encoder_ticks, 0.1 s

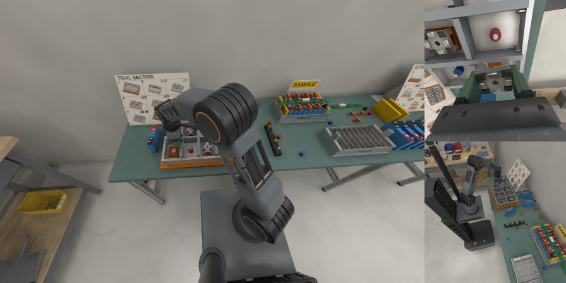R joints -39 30 99 -1 52 126, 426 294 147, -1 -2 -100, -100 -6 1, 54. Torso joints 522. Base. Head -5 56. Camera 11 160 718, 56 -5 -83, -9 -100 0
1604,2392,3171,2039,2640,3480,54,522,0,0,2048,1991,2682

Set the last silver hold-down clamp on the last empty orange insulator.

1563,2454,3127,2046,2618,3564,44,522,0,0,2048,1990,2680
